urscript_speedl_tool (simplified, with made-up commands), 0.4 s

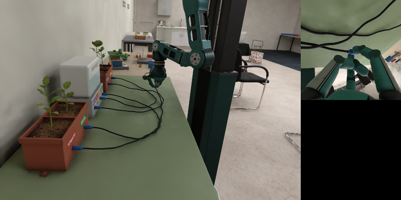R 48 381 1176, -8 86 50, -12 -51 85, 21, tips 0 29 106, 11 7 153, -12 7 154. Base. Camera 434, 2 37 93, 100 -5 0

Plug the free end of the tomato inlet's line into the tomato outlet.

speedl(in_tool([0.182, -0.045, -0.083, 0.01, 0.44, -0.53]), a=5)
rq_move(243)
set_thumb([0.000, 0.000, 0.000])
set_index([0.000, 0.000, 0.000])
set_middle([0.000, 0.000, 0.000])
set_base([0.000, 0.000, 0.000])
